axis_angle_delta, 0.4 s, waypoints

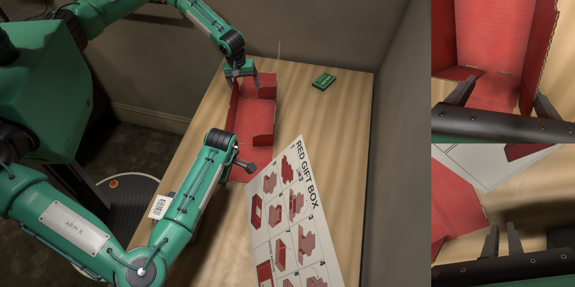R 560 -99 46, -1 -1 -100, -28 -96 1, 15. L 637 323 60, 22 -4 -98, -96 19 -22, 92. Base. Camera 618 -582 905, -9 59 -80, 100 3 -8

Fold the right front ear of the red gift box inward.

right position: 0.0 -0.3 -3.9; rotation: 0.01 -0.02 -1.00 6.4
left position: -0.1 0.0 -0.3; rotation: 0.07 0.97 -0.21 0.9; gripper: 9.2
base: 0.0 0.0 0.0
